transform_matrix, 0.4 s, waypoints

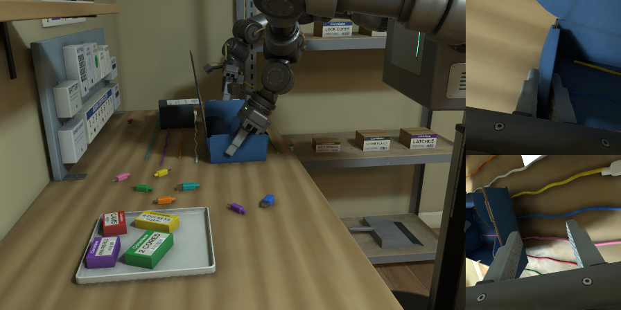R 592 -308 68, 15 63 -76, 13 -78 -62, 55. L 555 53 36, 57 10 -82, 17 -99 0, 13. Base. Camera 489 1053 371, 6 -94 -33, -100 -5 -2
right matrix: 0.980 0.127 0.151 0.592 0.003 -0.775 0.632 -0.308 0.197 -0.619 -0.760 0.068; gripper: 0.055
left matrix: 0.806 0.169 0.568 0.555 0.137 -0.986 0.099 0.053 0.576 -0.002 -0.817 0.036; gripper: 0.013
base: 0.000 0.000 0.000

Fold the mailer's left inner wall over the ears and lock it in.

right matrix: 0.981 0.126 0.150 0.593 0.003 -0.775 0.632 -0.308 0.196 -0.619 -0.760 0.067
left matrix: 0.802 0.169 0.572 0.556 0.136 -0.986 0.101 0.053 0.581 -0.003 -0.814 0.034; gripper: 0.008
